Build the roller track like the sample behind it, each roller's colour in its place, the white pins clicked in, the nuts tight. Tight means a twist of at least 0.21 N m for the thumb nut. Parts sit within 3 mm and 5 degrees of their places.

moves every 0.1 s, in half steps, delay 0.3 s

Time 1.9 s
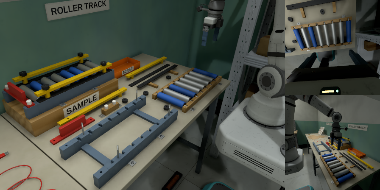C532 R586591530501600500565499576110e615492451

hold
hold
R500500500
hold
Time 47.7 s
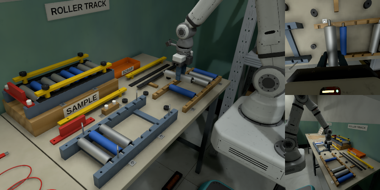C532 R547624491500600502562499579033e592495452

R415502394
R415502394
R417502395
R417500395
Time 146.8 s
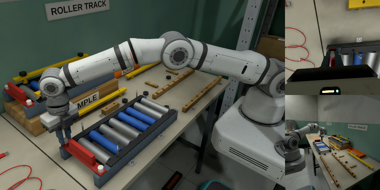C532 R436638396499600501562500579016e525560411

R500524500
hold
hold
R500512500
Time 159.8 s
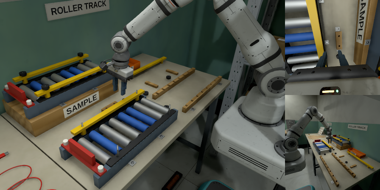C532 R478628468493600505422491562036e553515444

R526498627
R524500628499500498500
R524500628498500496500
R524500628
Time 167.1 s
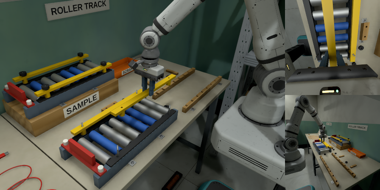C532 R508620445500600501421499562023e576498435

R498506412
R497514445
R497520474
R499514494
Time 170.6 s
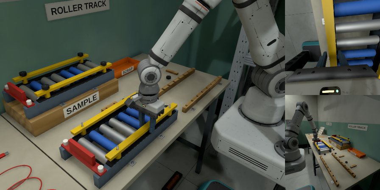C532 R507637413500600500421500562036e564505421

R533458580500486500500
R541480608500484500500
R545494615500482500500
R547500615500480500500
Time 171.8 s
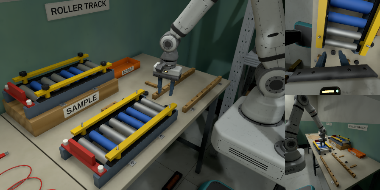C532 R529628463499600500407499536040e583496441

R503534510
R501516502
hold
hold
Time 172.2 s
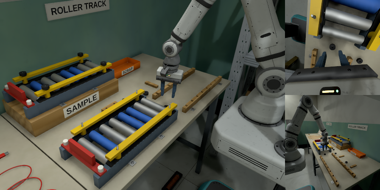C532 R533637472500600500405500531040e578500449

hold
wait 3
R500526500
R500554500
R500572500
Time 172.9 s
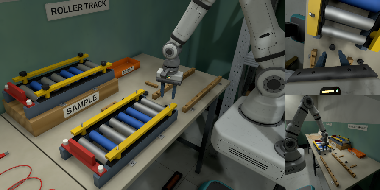C532 R533638472500600501405500531040e576501450

R500566500
R502550499
R501534497
hold
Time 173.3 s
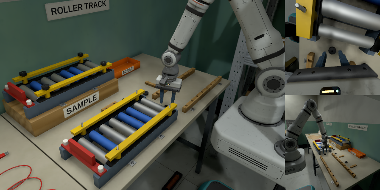C532 R533649472500600500405500531040e569505453

R500504500
hold
hold
hold
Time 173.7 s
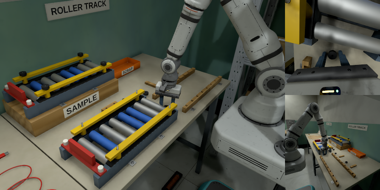C532 R533655472500600500405500531040e563510456

R502500499498500501479
hold
R500500500500500500500
hold
hold
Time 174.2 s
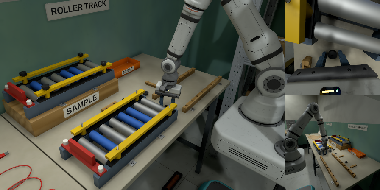C532 R533655472500600500405500531040e563510456

hold
hold
hold
R500466500
R501428497500496500500
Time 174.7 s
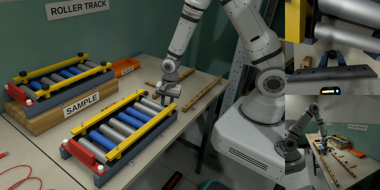C532 R533655472500600500405500531028e563510456

R501392490500484500500
R502380478500470500500
R500390466500448500500
R499414453500430500500
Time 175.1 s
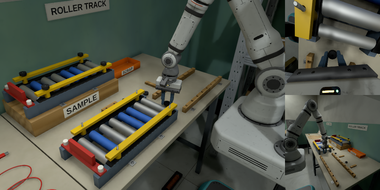C532 R533646471500600500404499529028e568506454

R500448445500418500500
R497472445500416500500
R500490445499416498500
R500496445499418498500
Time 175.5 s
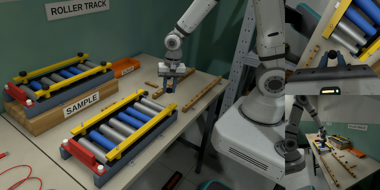C532 R533626464499600501400499491028e585495443

R501500447500418500500
R499500448498422501500
R500502454498430501500
R499506464498444501500
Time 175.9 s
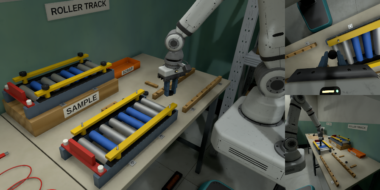C532 R532624453500600501422501437028e589494438

R499516478500464500500
R500522488500482500500
R500516496
hold
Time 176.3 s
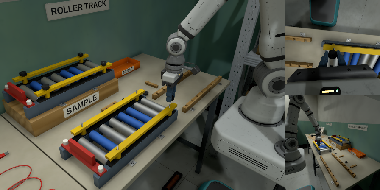C532 R532624444499600500457500410028e589493434

hold
hold
hold
hold
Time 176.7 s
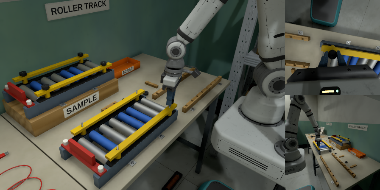C532 R532627444499600500462500408028e587494434

hold
R500502500
R500504500
R500508500
R500508500
R500510500
R500510500
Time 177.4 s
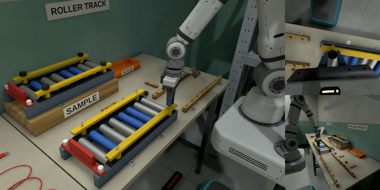C532 R532628444499600500462500408028e586494434

R500510500
R500510500
R500510500
R500510500
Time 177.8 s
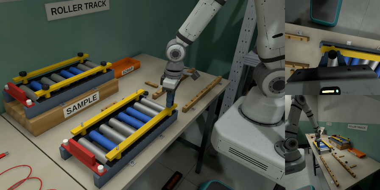C532 R532630444499600500462500408028e584495435

R500506500
hold
hold
R500502500500530500500
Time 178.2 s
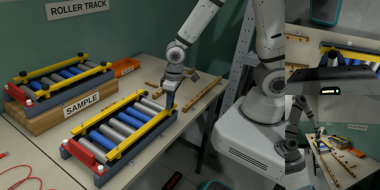C532 R532632444500600500461500408028e582496435

R500502500500560500500
R500502500500588500500
R500502500500604500500
R500502500500614500500
R500502500500614500500
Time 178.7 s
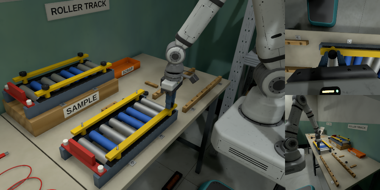C532 R532632444500600500445500417028e582496435

R500502500500614500500
R500502500500614500500
R500502500500614500500
R500502500500610500500
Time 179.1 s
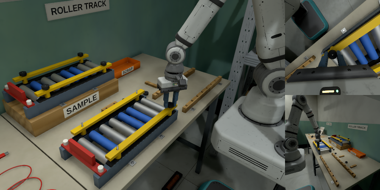C532 R532632444499600500403500476028e582496435

R500502500500586500500
R500502500500560500500
R500502500500542500500
R500502500500538500500
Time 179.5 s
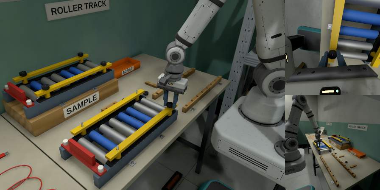C532 R532632444500600501414499551028e582496435

R500502500500538500500
R500502500500544500500
R500502500500568500500
R500502500500594500500
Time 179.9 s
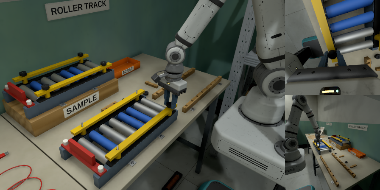C532 R532632444500600501436499577028e582496435

R500502500500610500500
R500504500500614500500
R500504500500614500500
R500504500500614500500
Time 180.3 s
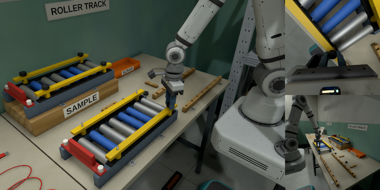C532 R532632444500600501476499597028e582496435

R500504500500616500500
R500504500500616500500
R500504500500614500500
R500504500500614500500
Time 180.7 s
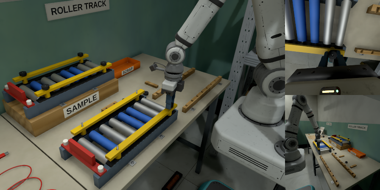C532 R532632444500600500552500586028e582496435

R500504500500614500500
R500504500500616500500
R500504500500614500500
R500504500500614500500
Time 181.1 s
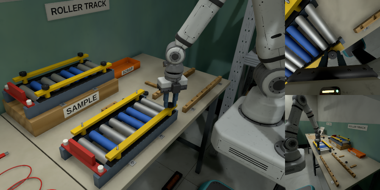C532 R532632444500600500597500524028e582496435

R500504500500614500500
R500504500500616500500
R500504500500616500500
R500504500500608500500
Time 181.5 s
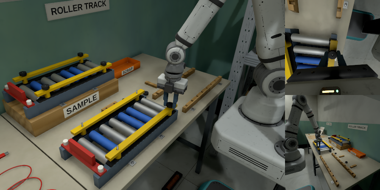C532 R532632444500600501585501448028e582496435

R500504500500570500500
R500504500500530500500
hold
hold
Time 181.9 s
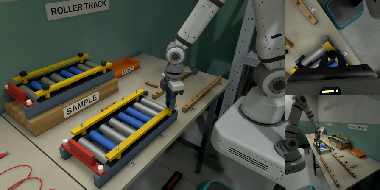C532 R532632444500600501524501403028e582496435

R500500500
hold
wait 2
R500502500500490500510
R500504500500472500500
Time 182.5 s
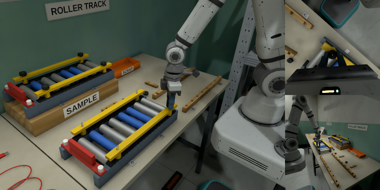C532 R532632444500600501511501401028e582496435

R500504500500438500500
R500502500500406500500
R500500500500388500500
R500500500500384500500
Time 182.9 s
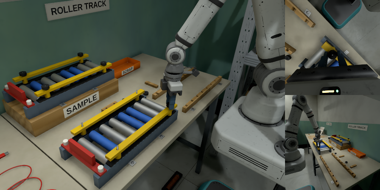C532 R532632444500600501524501403035e582496435

R500500500500384500500
R500500500500384500500
R500498500500384500500
R500500500499384498500
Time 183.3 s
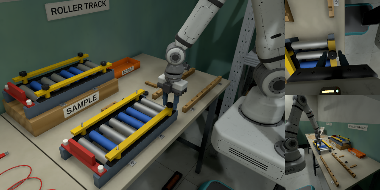C532 R532632444500600501584501446038e582496435

R500500500499384498500
R500500500500384500500
R500500500500384500500
R500500500500384500500
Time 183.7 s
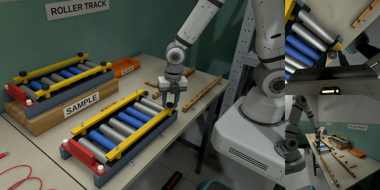C532 R532632444500600500597500524038e582496435

R500500500500384500500
R500500500500384500500
R500498500500382500500
R500500500500382500500
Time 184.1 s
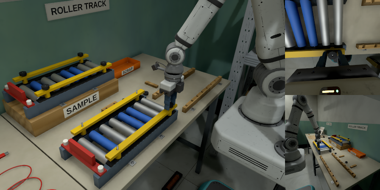C532 R532632444500600500550500587038e582496435

R500500500500384500500
R500500500500384500500
R500500500500384500500
R500500500500384500500
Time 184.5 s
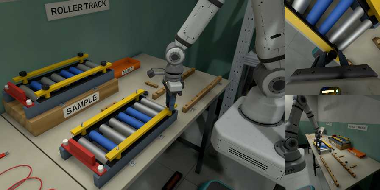C532 R532632444500600500471500596038e582496435

R500500500500384500500
R500500500500384500500
R500500500500384500500
R500500500500384500500
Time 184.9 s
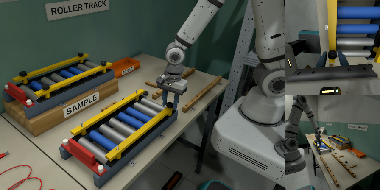C532 R532632444500600500411500545038e582496435

R500498500500384500500
R500498500500384500500
R500500500500384500500
R500500500500392500500
